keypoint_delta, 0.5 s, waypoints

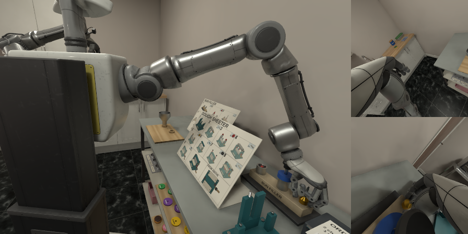R 472 418 453, 0 100 0, 59 0 -81, 29, tips 15 28 134, 25 73 135, 7 73 135, -11 43 71. L -541 -31 1129, 0 100 0, -7 0 -100, 104, tips 9 10 133, 25 -112 135, 7 -113 135, -11 -113 131. Base. Camera 491, 1 29 96, 100 -4 0

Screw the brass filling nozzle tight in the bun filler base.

R500500499509500493493500509t501507500i500496500m500494500r500500500 L500500500500500500500500500 B500500500
